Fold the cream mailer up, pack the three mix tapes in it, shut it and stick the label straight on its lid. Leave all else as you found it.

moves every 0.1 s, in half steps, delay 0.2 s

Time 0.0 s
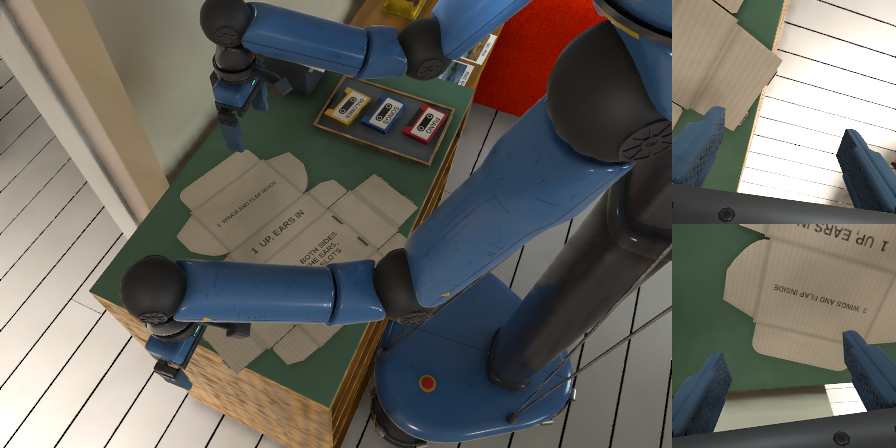C559 R462684414500600500465500406094e538647423 L448700314500600500465500406094e524662324

hold
B499502499
B497505496
B495511491
L501500497 B492517486
B490522482
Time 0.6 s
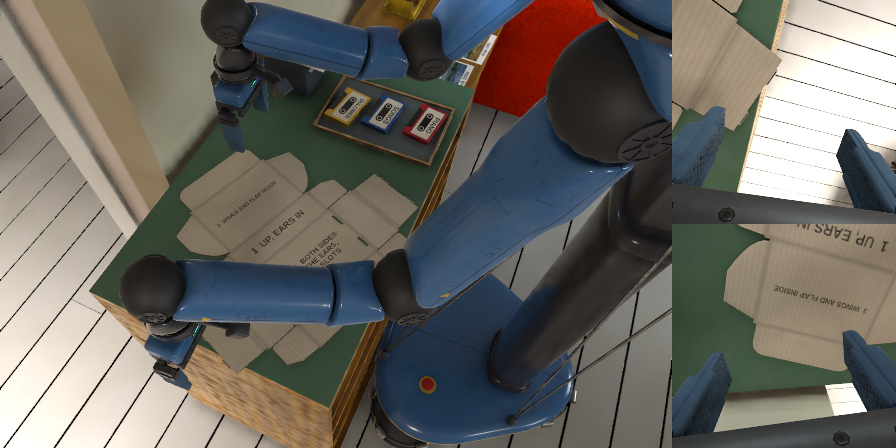C559 R462685414500600500464500407094e539647422 L447700314500600500464500407094e524662323

B488527479
B486531476
B484535472
B483538469
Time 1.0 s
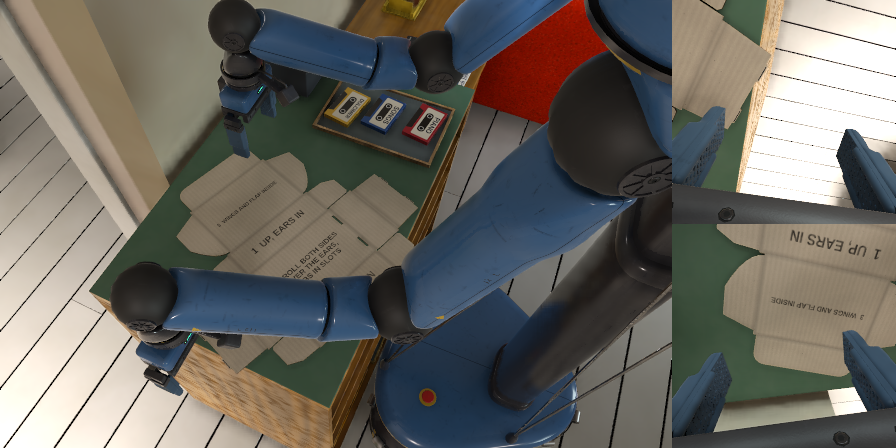C559 R466684410500600500459500409094e542647415 L445700311500600500459500409094e522662317

B482540468
B482542466
B481544465
B481545465
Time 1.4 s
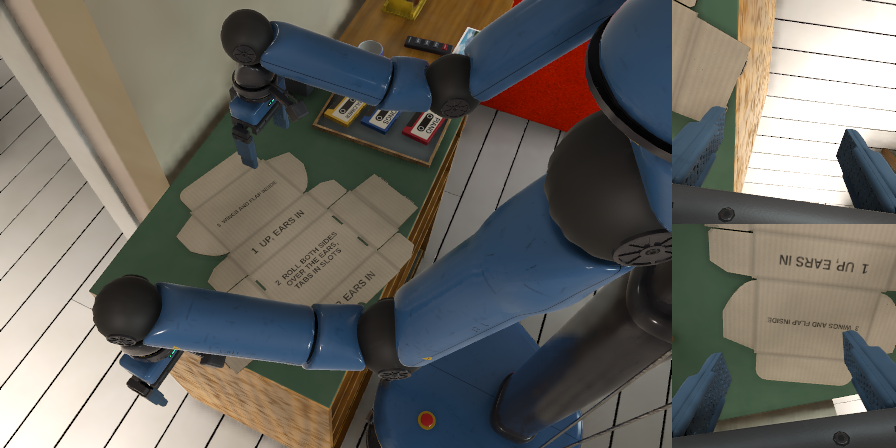C559 R471684403500600500450500413094e547647401 L441700307500600500450500413094e519662305

B480544465
B481543465
B482541466
B483539468
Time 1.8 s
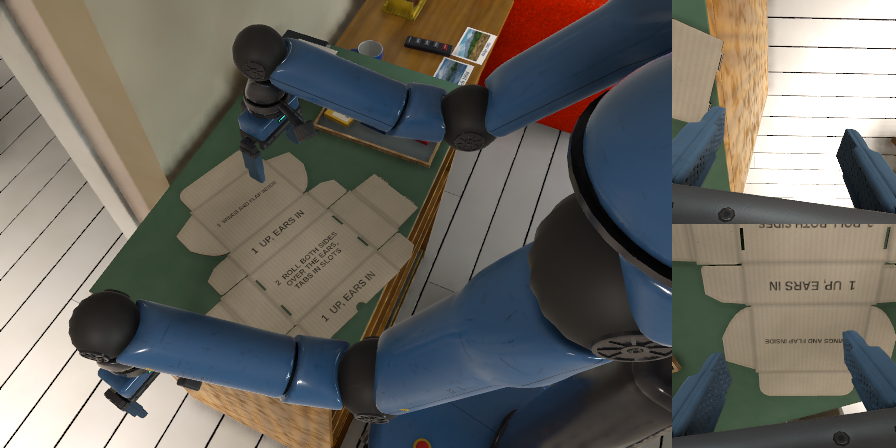C559 R476684395500600500441500419094e551647385 L435700303500600500441500419094e513662293

B484536471
B485533474
B487529477
B489524481
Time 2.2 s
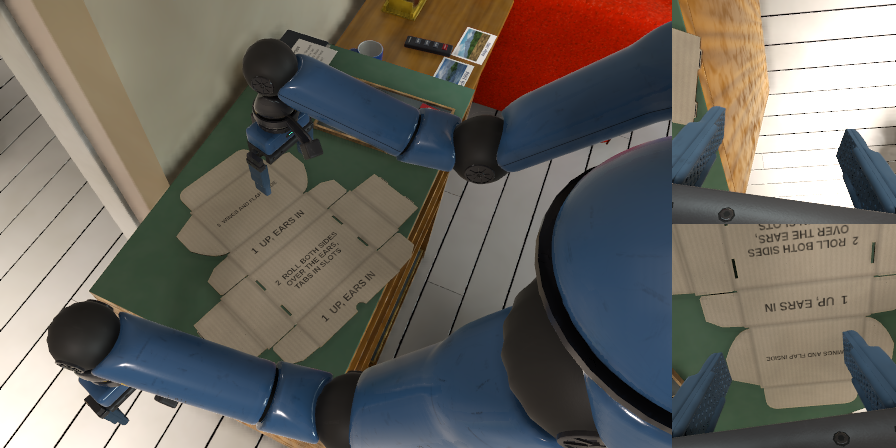C559 R479684388500600500434500425094e554647370 L430700300500600500434500425094e506662282

B491519485
B493514488
B496509492
hold
